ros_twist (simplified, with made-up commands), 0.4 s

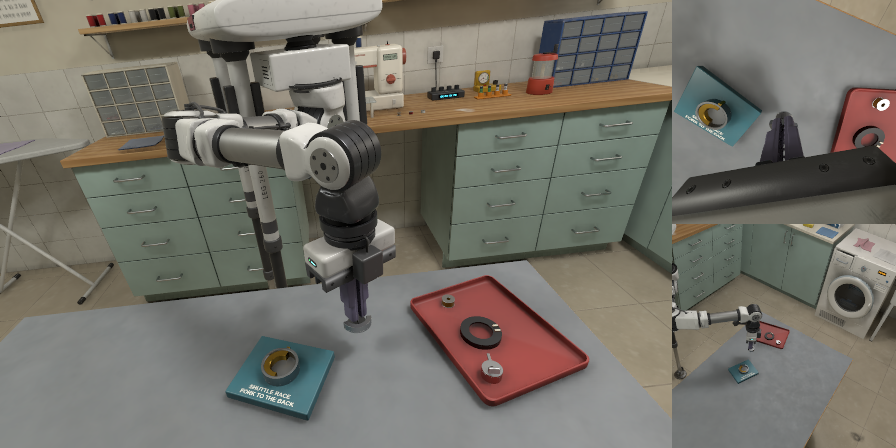R 750 -174 924, 0 -1 -100, -17 99 -1, 4. Camera 1094 -327 1275, -81 32 -49, 42 90 -10

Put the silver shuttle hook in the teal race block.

twist: {linear: {x: -0.013, y: -0.190, z: 0.000}, angular: {x: 0.01, y: 0.02, z: 1.36}}
gripper: {position: 0.000}
